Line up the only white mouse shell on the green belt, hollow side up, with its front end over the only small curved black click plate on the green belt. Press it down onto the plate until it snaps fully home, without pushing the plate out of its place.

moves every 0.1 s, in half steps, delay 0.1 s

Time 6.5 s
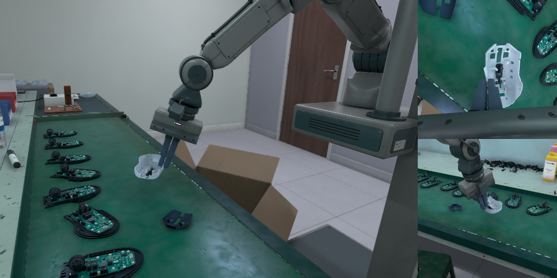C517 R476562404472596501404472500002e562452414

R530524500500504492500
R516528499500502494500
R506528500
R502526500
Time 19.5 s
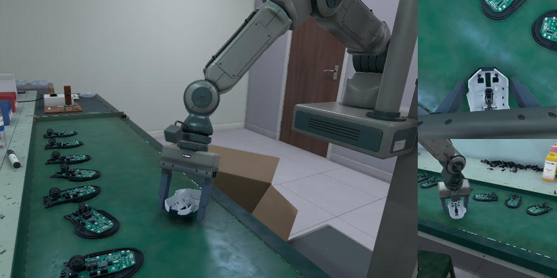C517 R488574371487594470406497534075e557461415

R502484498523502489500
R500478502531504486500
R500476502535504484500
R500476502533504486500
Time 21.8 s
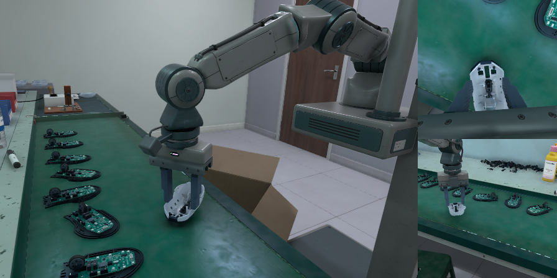C517 R488569372502600507407500538049e560479405

R502520500
R502530504500500496500
R504538506
R506546508502500496500
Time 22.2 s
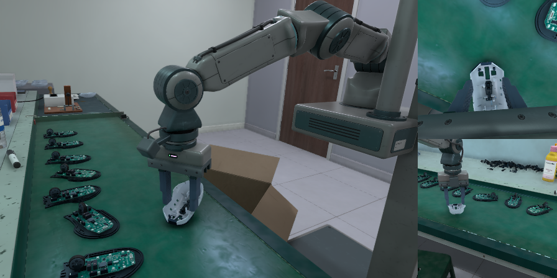C517 R488570371503600507407501537049e559482406

R506552508
R506556508
R506556508500502496500
hold
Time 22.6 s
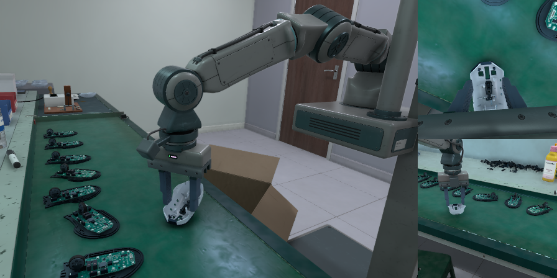C517 R488570371503600508407500537049e559484406

hold
R506544508
R506532506498500498500
R506522506498500500500
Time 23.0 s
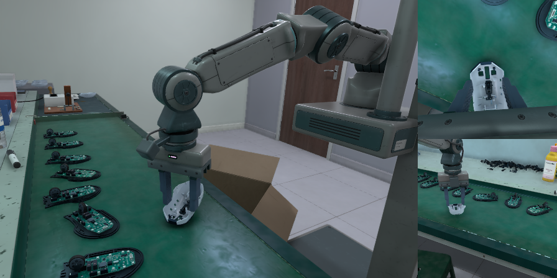C517 R488570371504600508407500537049e559483406

R504512506
R504506504498500500500
R502502504
hold
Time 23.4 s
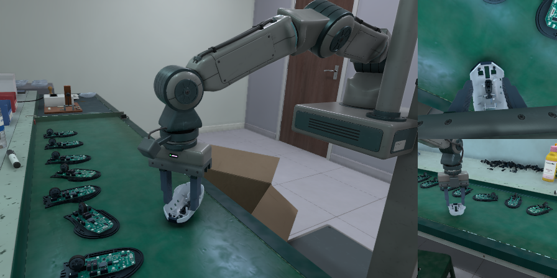C517 R488570372503600507407500537049e560479405

R500500502
R500498502
R500496500
hold
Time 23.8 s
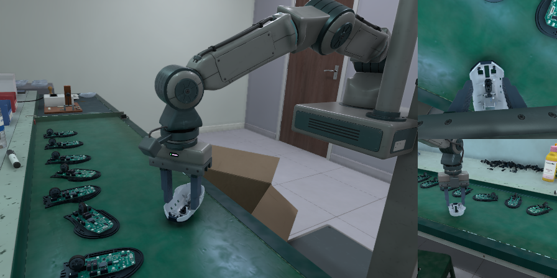C517 R488569373503600507407500537049e560479405

R502494500500502502526
hold
R500498500500500500500
hold
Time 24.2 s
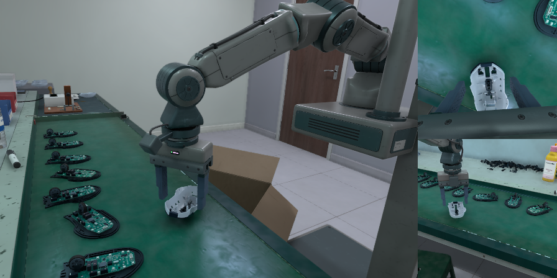C517 R488568373502600507408500538075e561477405

hold
hold
hold
R502504502498500500500
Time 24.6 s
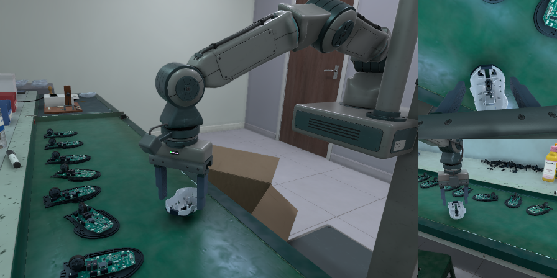C517 R488568372503600507407500538075e560478405

R502508504494500502500
R502512506490500501500
R504516508488502501500
R504516508490502501500
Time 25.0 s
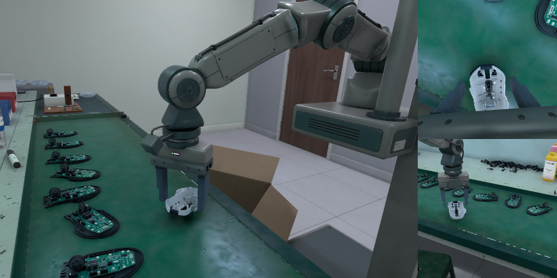C517 R488570373502600503407501538075e560476406

R504510506494500502500
R502506502498500502500
hold
hold
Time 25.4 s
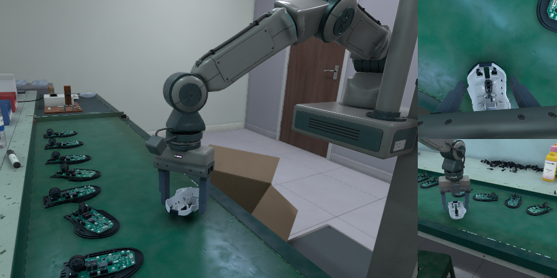C517 R489573374501600498408502539075e560473406

R500498500500500500482
hold
hold
hold
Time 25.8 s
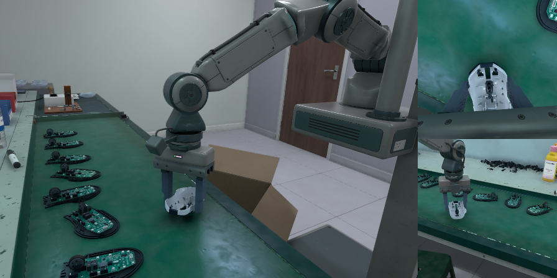C517 R489573374501600498408502539060e560473406

hold
R500496500500498500495
R500492498
R498492492500496500500
R499496488500492500500
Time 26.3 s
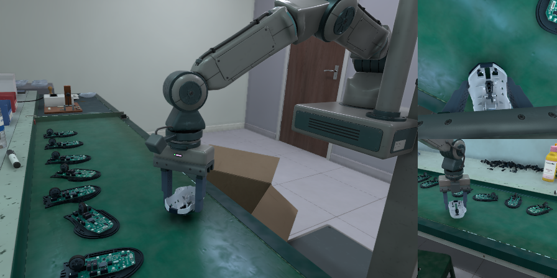C517 R489572374501600498407502538060e560472406

R499502490
R498506494500496500500
R498506496
R500506498
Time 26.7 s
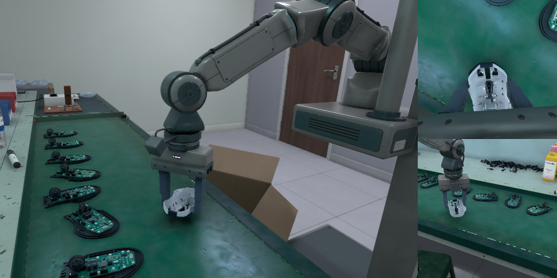C517 R488572372501600498406502534060e560475406

R500502500
R500500500500500500522
hold
hold
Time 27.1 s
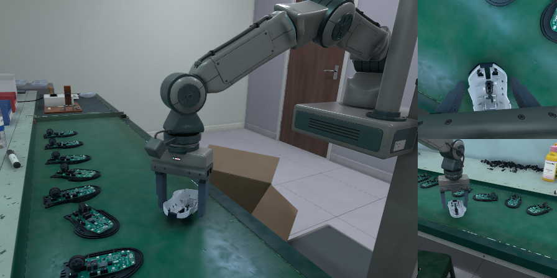C517 R488573372501600498406502534082e560475406

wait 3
R502486502
R504470502
R506448502e516460495
R508436504
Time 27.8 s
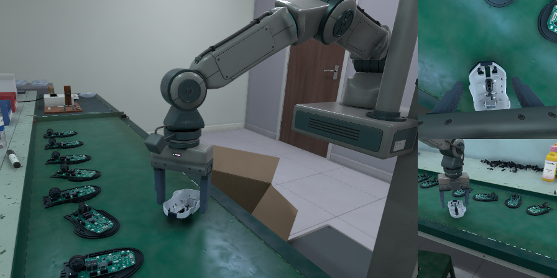C517 R488570372501600498406502534082e560473406

R508428504
R508432506
R506446504
R504462502
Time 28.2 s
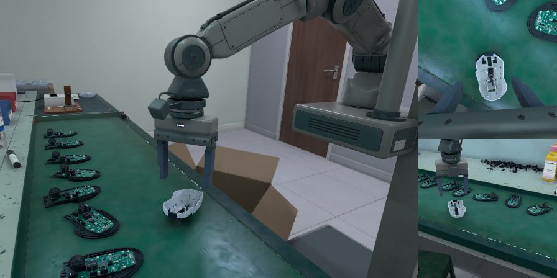C517 R490554373501600498406502534082e565460406

R502480502
hold
hold
hold
